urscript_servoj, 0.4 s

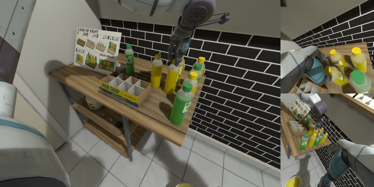R joints 127 58 -51 126 95 -90 30, 576 -158 343, 0 0 -100, 77 64 0, 119, tips 21 -14 152, 30 130 154, 6 130 155. L joints -8 138 49 112 81 -83 107, 756 263 214, 0 1 -100, -69 -72 -1, 23, tips 22 -35 153, 30 -83 154, 6 -74 154. Torso joints 274. Base. Camera 244 55 451, 58 49 -65, 65 -76 0
servoj([2.2109, 1.0061, -0.8835, 2.2021, 1.6664, -1.5630, 0.5280]) # right
rq_move(0) # right
set_thumb([0.021, -0.014, 0.152]) # right
set_index([0.030, 0.130, 0.154]) # right
set_middle([0.006, 0.130, 0.155]) # right
servoj([-0.1438, 2.4040, 0.8480, 1.9466, 1.4157, -1.4402, 1.8729]) # left
rq_move(206) # left
set_thumb([0.022, -0.035, 0.153]) # left
set_index([0.030, -0.083, 0.154]) # left
set_middle([0.006, -0.074, 0.154]) # left
set_torso([0.274])
set_base([0.000, 0.000, 0.0000])

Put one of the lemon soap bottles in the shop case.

servoj([2.2113, 1.0072, -0.8826, 2.2034, 1.6673, -1.5629, 0.5284]) # right
servoj([-0.1307, 2.4033, 0.8524, 1.9429, 1.4277, -1.4481, 1.8612]) # left
rq_move(244) # left
set_thumb([0.022, -0.051, 0.149]) # left
set_index([0.029, -0.072, 0.152]) # left
set_middle([0.006, -0.070, 0.152]) # left
set_base([0.000, 0.000, 0.0001])
